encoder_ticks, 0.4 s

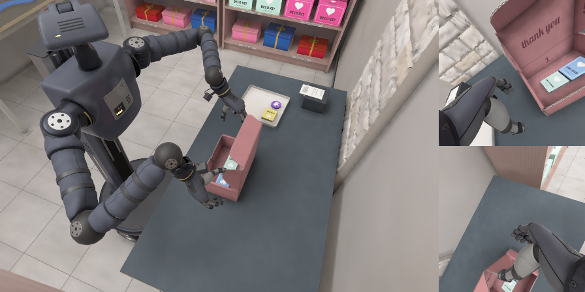R joints 67 43 -44 107 61 -97 146, 602 -183 251, 47 69 -56, 23 -70 -67, 81, tips 15 -1 124, 21 95 125, 4 95 125, -13 94 122, -28 95 107. L joints 78 60 -81 123 52 -71 68, 515 199 121, 1 -8 -100, -100 3 -1, 75, tips 15 -2 125, 24 -92 125, 6 -92 126, -10 -41 66, -21 -40 59. Torso joints 639. Base. Camera 733 -561 987, -21 57 -80, 93 36 1
2815,2542,1549,3267,2743,941,3707,81,15,-1,124,21,95,125,4,95,125,-13,94,122,-28,95,107,2935,2727,1128,3448,2642,1238,2817,75,15,-2,125,24,-92,125,6,-92,126,-10,-41,66,-21,-40,59,639,0,0,2048

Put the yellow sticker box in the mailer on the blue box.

2815,2542,1549,3266,2742,941,3706,80,15,-1,124,21,94,125,4,95,125,-13,94,122,-28,95,107,2928,2791,1146,3300,2733,1349,2590,76,15,-2,125,24,-92,125,6,-92,126,-10,-41,66,-21,-40,60,639,0,0,2048
